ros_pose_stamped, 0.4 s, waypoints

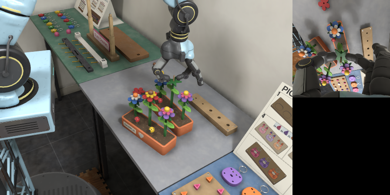R 604 79 181, -3 3 -100, 100 -3 -3, 24, tips 0 -25 158, 30 100 174, 0 22 160, -30 100 174. Camera 276 -736 794, 21 75 -63, 97 -25 2
pose: {position: {x: 0.6043, y: 0.0793, z: 0.1811}, orientation: {x: -0.718, y: -0.696, z: -0.002, w: 0.020}}
gripper: {position: 0.0240}
thumb: {thumb_x: 0.0000, thumb_y: -0.0254, thumb_z: 0.1577}
index: {index_x: 0.0303, index_y: 0.0998, index_z: 0.1737}
middle: {middle_x: 0.0000, middle_y: 0.0219, middle_z: 0.1601}
ring: {ring_x: -0.0303, ring_y: 0.1005, ring_z: 0.1737}

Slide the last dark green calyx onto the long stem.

pose: {position: {x: 0.6049, y: 0.0788, z: 0.1808}, orientation: {x: -0.718, y: -0.696, z: -0.003, w: 0.019}}
gripper: {position: 0.0206}
thumb: {thumb_x: 0.0000, thumb_y: -0.0244, thumb_z: 0.1577}
index: {index_x: 0.0303, index_y: 0.0999, index_z: 0.1736}
middle: {middle_x: 0.0000, middle_y: 0.0210, middle_z: 0.1601}
ring: {ring_x: -0.0303, ring_y: 0.1001, ring_z: 0.1739}
